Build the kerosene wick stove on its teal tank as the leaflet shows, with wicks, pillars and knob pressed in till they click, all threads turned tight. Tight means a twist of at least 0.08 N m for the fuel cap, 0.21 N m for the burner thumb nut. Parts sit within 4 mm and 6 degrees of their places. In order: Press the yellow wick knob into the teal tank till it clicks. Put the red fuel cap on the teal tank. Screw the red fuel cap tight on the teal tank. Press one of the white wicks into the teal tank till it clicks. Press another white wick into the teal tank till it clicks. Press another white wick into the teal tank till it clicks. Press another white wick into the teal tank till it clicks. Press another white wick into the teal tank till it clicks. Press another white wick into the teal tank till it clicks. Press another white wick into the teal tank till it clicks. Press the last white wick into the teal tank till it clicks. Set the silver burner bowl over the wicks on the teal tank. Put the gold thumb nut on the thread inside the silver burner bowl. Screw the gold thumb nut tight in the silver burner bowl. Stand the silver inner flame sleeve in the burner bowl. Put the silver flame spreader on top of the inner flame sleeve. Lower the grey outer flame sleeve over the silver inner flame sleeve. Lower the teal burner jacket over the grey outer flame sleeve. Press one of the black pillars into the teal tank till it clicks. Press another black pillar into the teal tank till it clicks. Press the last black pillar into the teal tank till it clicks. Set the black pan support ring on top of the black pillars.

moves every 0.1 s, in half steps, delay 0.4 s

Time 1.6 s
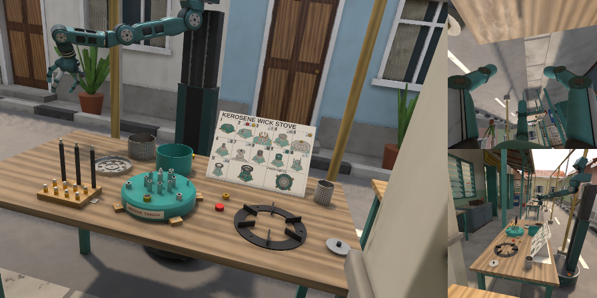C521 R313579600454589500429463440087t500443653i543525653m457525653e382515624

R514494505476556524500t500512500i495497500m505497500
R521494508476558520500t500513499i496498499m504498499
R529496510475558516500t500506498i492496497m508496497
R537496511473558514500t500519493i474485487m526485487
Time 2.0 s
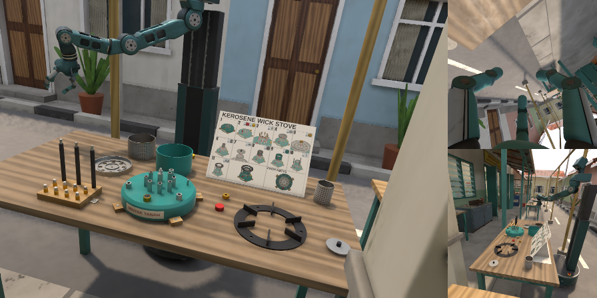C521 R310577599439578511422442477060t500454653i530517653m470517653e386525625

R547500512471558512500t500504501i501500501m499500501
R553500514471558510500t500510498i492495497m508495497
R561502513470558506500t500494503i514508505m486508505
R567502511470558502500i509505503m491505503
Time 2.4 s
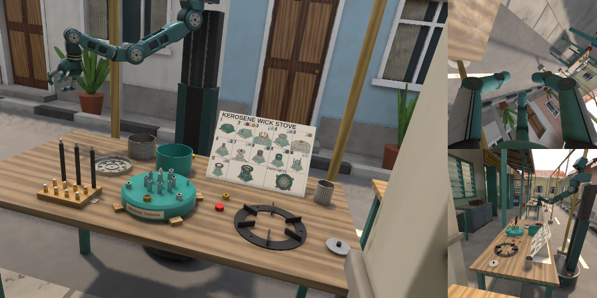C521 R315576601436573524430431519038t500468651i522512651m478512651e392535626

R575504510468558499500t500494502
R581506508466558497500
R587506507465556493500
R595504505463554491500
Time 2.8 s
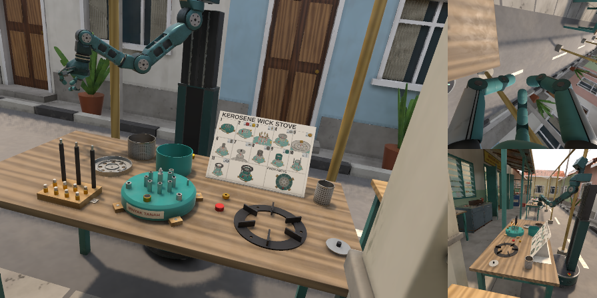C521 R327576604443575533450436558028t500475651i518510650m482510650e399546630

R600502502463554487500
R604502500463552483500
R610498497462550479500
R612494495464548477500
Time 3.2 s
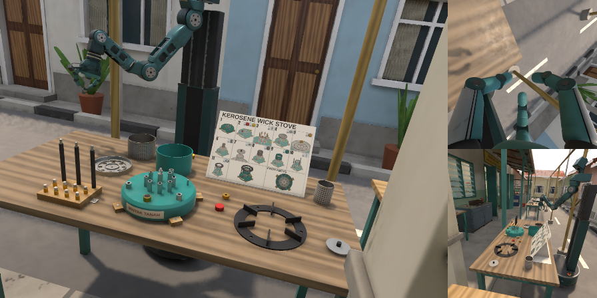C521 R344577605459585534477455586040t500471652i524514652m476514652e407554634

R610490495466546475500
R600488496468538476500
R580488496474528480500
R554492498483518485500
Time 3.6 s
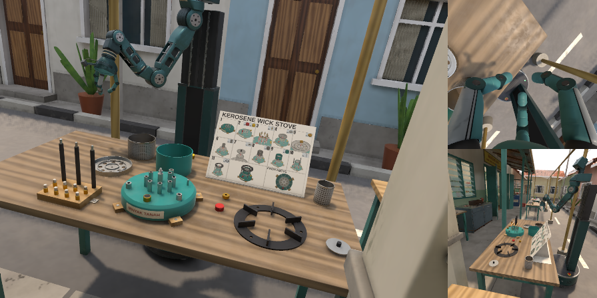C521 R366577605480596520507481598040t500471652i524514652m476514652e416562640

R530496498491510491500
hold
R502500498500502498500
hold
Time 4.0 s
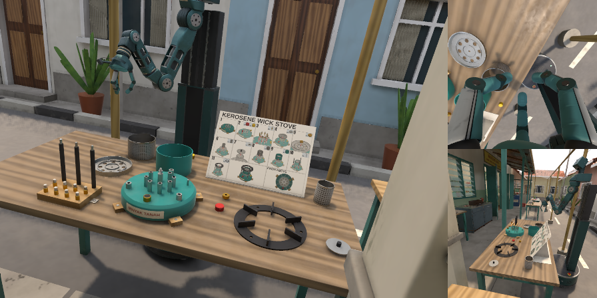C521 R386575603497600502529499596040t500471652i524514652m476514652e425567645

hold
R500504502
R500516502e498516498
R500534500e498536498
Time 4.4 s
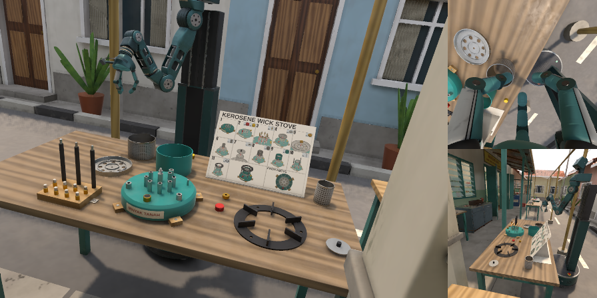C521 R388575603500600500532500595040t500471652i524514652m476514652e426568646

R500548500e500548500
R500556498e504548504
R500554500e504548504
R500548500e502546502
R500538500e496542496
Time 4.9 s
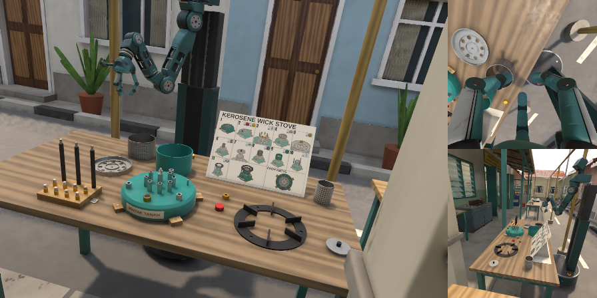C521 R388578603500600500532500595040t500471652i524514652m476514652e426572647

R500524500e491534493
hold
hold
hold
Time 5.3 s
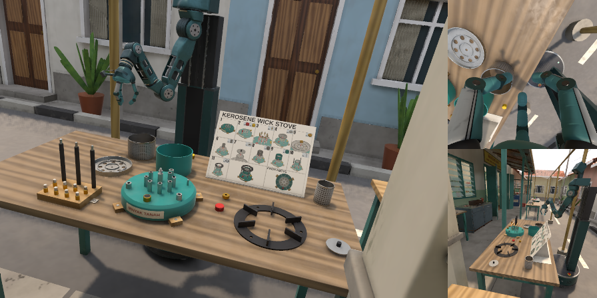C521 R388589603500600500532500595040t500471652i524514652m476514652e427582647

hold
hold
R510506497500494500500
R526514494500488500500
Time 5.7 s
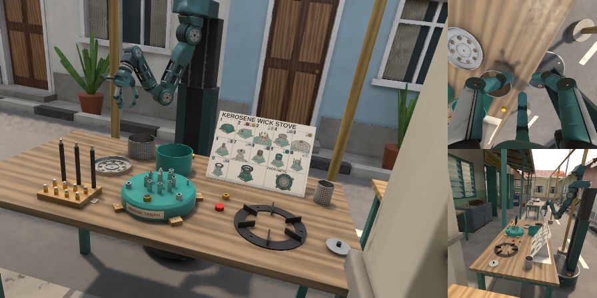C521 R388592603500600500532500595040t500471652i524514652m476514652e426586646

R553526490500476500500
R579536488500464500500
R597544484500450500500
R605548482500442500500
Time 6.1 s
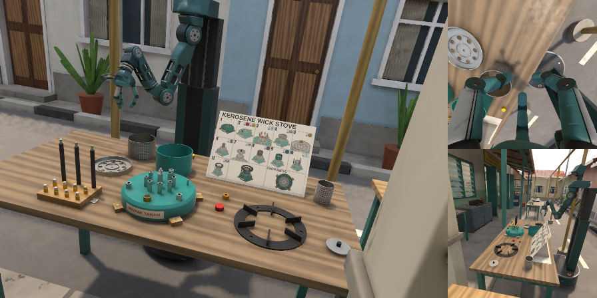C521 R389592603500600500531500595040t500471652i524514652m476514652e426586646

R605550480500438500500
R601548480500438498500
R595546482500438498500
R591544485500438498500
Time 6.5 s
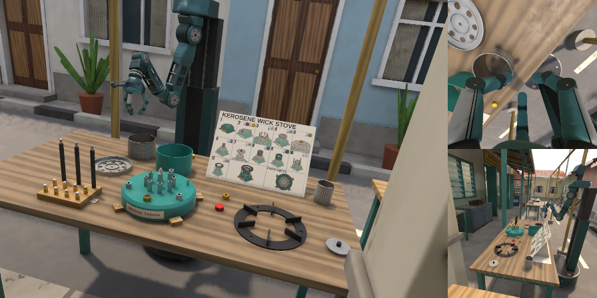C521 R403599600500600500508500600040t500471652i524514652m476514652e436589651

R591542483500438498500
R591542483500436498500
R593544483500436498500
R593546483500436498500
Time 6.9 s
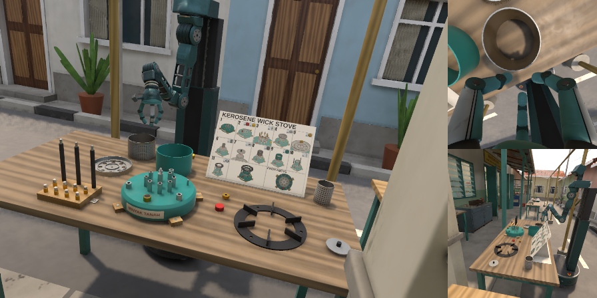C521 R424609597499600500464499593040t500471652i524514652m476514652e445592657

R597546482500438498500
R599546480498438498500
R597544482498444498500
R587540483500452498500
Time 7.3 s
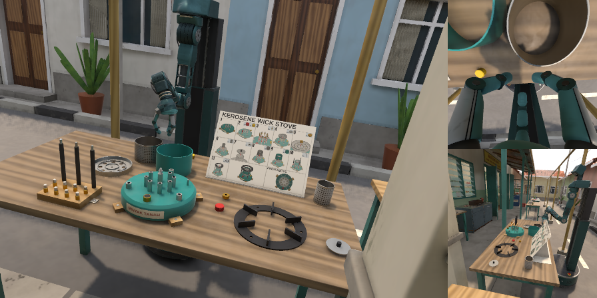C521 R443618593499600501427499568040t500471652i524514652m476514652e449592659

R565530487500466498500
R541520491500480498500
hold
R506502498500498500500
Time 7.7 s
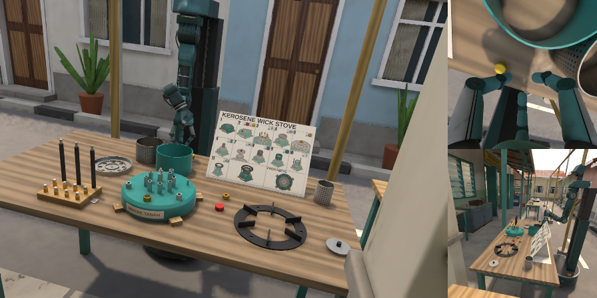C521 R462627590499600500405499532040t500471652i524514652m476514652e451592657

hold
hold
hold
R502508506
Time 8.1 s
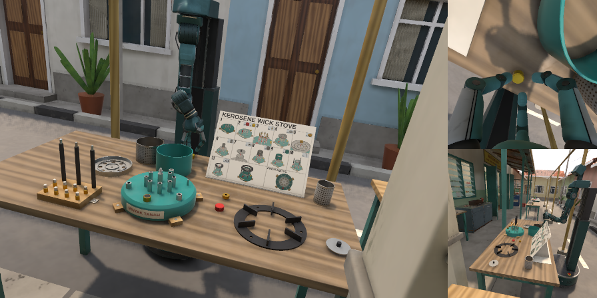C521 R472632588500600500401500515040t500471652i524514652m476514652e452591654

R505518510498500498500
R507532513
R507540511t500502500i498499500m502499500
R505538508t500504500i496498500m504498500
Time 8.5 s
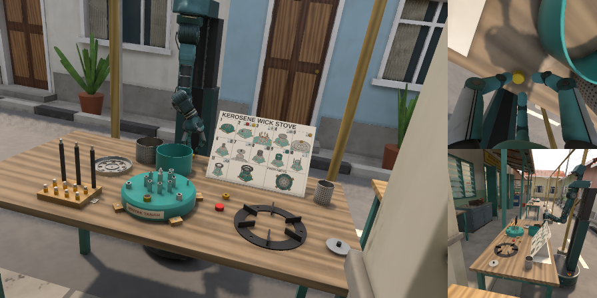C521 R472632588499600500401499515040t500471652i524514652m476514652e452591654

R502530502t500504500
R500518500t500504500i496498500m504498500
Rt500504500i496498500m504498500
Rt500504500i496498500m504498500
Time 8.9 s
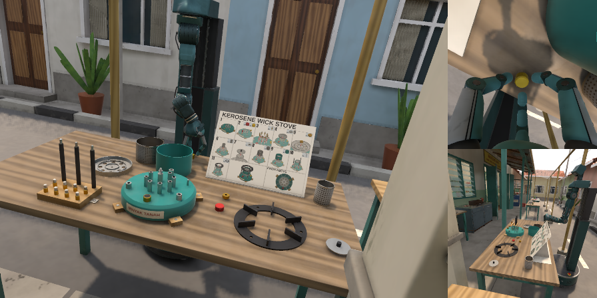C521 R474639590500600500401500515038t500472652i523514652m477514652e452592657

Rt500504500i496498500m504498500
Rt500505500i499500500m501500500
Rt500509496i488493494m512493494
Rt500526485i467481475m533481475
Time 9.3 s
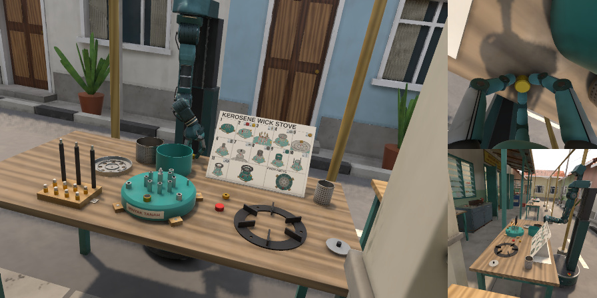C521 R474642590500600500401500515027t500477652i519511652m481511652e452592658

Rt500539470i454474452m546474452
Rt500541466i453473445m548473445
Ri454473447
R500498500t500540468i455474450m547473447
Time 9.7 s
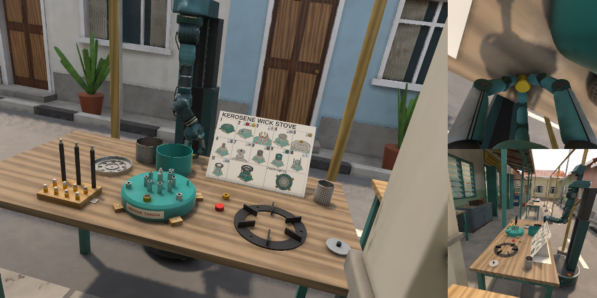C521 R474642590500600500401500515022t500481652i517510652m483510652e452592658

R500488500
R500474500
R500450498500498500500
R500428494
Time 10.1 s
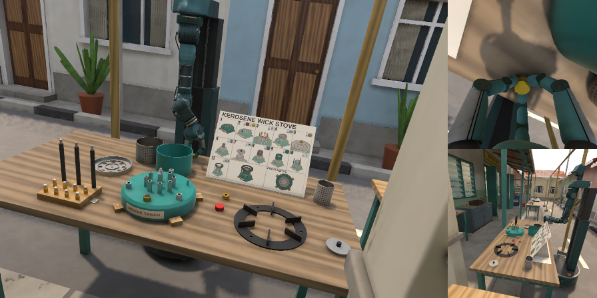C521 R474642590500600500401500515019t500482651i515509650m484509651e452592658

R496408476
R491404457
R485416433
R483432415502502500500
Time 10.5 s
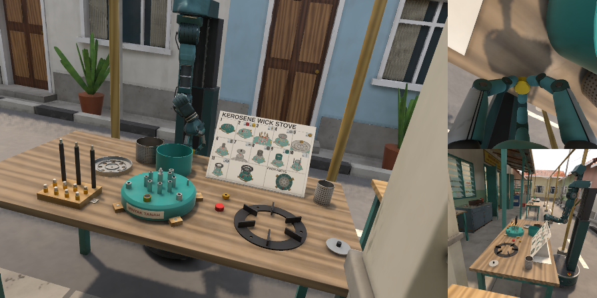C521 R474634590500600499401500514019t500482651i515509650m484509651e452592658

R490444400
R500450396500498500500
R520454398500490500500
R539456405498486500500
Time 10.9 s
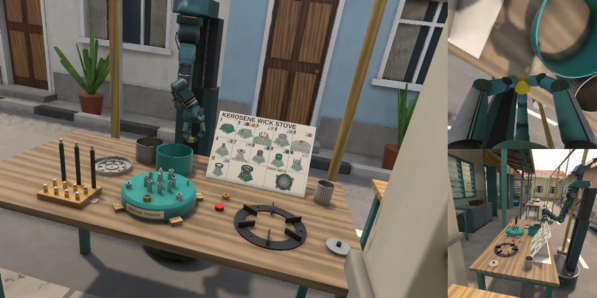C521 R472617580500600499401500514019t500482651i515509650m484509651e452589644

R553456412498484500500
R560460421498484500500
R555476435498486500500
R542498452500488500500
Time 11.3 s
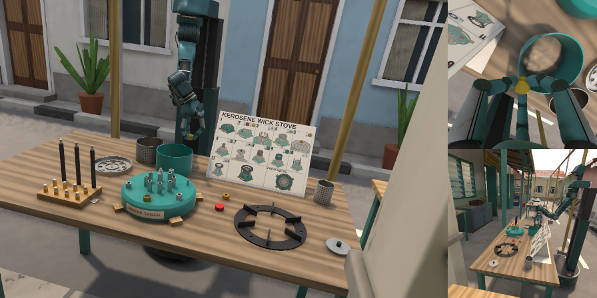C521 R473606559500600501401500511019t500482651i515509650m484509651e453580622

R524516474
R511522487i454475451
R502516498
R500506500
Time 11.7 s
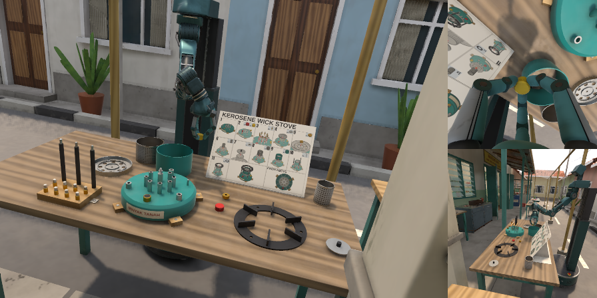C521 R484600544500600500400500500019t500482651i515509650m484509651e459567606

hold
Ri454475451
Ri454475451 B501500501
Ri454475451 B506500509
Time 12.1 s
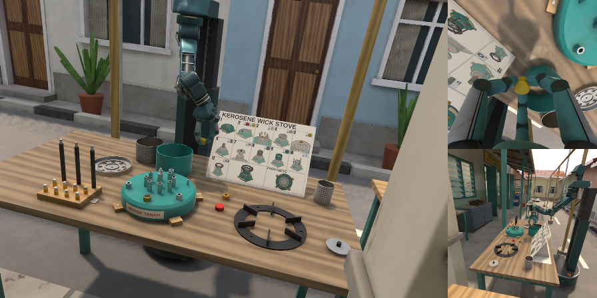C521 R487604542500600500400500498019t500482651i515509650m484509651e460564604

Ri454475451m547473446 B515500525
R502502498500498500500i454475451 B525501544
Ri454475451 B534502559
R504504494i454475451 B540503568
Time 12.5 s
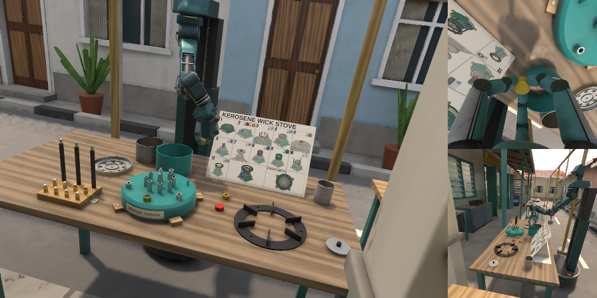C521 R487604542500600500400500498019t500482651i515509650m484509651e460564604

Ri454475452 B542503570
R502500500i454475452 B541503567
Ri454476452 B536502559
Ri454476452 B527501545
